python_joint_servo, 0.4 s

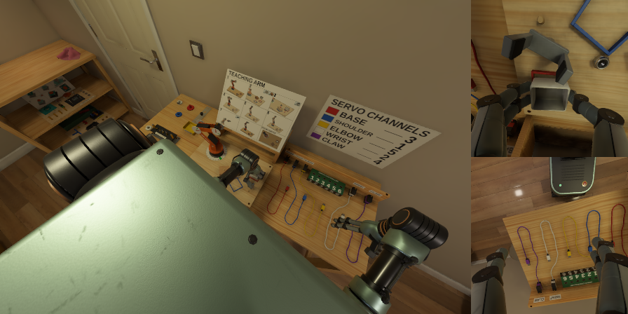R joints 5 0 107 0 -112 -90, 433 -238 221, 0 0 -100, 0 100 0, 126, tips 0 -75 146, 12 74 147, -12 74 147. L joints 1 0 78 3 -63 -80, 469 230 41, 26 -4 -96, -17 98 -9, 51, tips 0 34 145, 12 -33 147, -12 -33 146. Torso joints 945. Base. Camera 104 45 879, 38 34 -86, 66 -75 0
right.servo_j([0.087, 0.001, 1.869, 0.000, -1.956, -1.571])
right.gripper.move(0.126)
right.move_thumb(0.000, -0.075, 0.146)
right.move_index(0.012, 0.074, 0.147)
right.move_middle(-0.012, 0.074, 0.147)
left.servo_j([0.009, 0.007, 1.355, 0.056, -1.097, -1.403])
left.gripper.move(0.051)
left.move_thumb(0.000, 0.034, 0.145)
left.move_index(0.012, -0.033, 0.147)
left.move_middle(-0.012, -0.033, 0.146)
torso.move(0.945)
base.move(0.000, 0.000, 0.000)

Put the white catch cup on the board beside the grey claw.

left.servo_j([0.028, 0.008, 1.314, 0.071, -1.088, -1.417])
left.gripper.move(0.036)
left.move_thumb(0.000, 0.019, 0.141)
left.move_index(0.012, -0.020, 0.144)
left.move_middle(-0.012, -0.020, 0.144)
